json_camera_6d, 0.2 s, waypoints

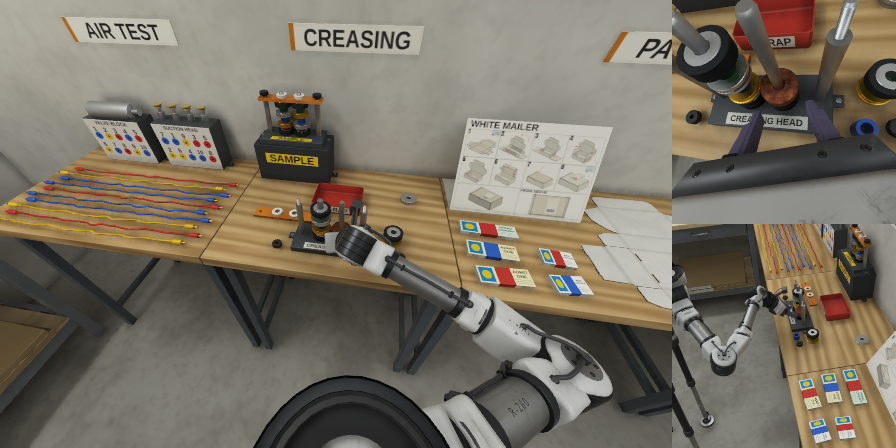R 22 42 719, -8 0 100, 99 -7 8, 60. Base. Head 8 45. Camera 1457, 0 -71 -71
{"arm": {"position": [0.022, 0.042, 0.719], "rotation": [-0.065, -0.998, -0.006, 0.995, -0.065, 0.078], "gripper": 0.060}, "base": [0.000, 0.000, 0.000], "head": [0.138, 0.785]}

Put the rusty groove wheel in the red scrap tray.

{"arm": {"position": [0.022, 0.037, 0.725], "rotation": [-0.066, -0.998, -0.008, 0.995, -0.067, 0.080], "gripper": 0.060}, "base": [0.000, 0.000, 0.000], "head": [0.139, 0.785]}
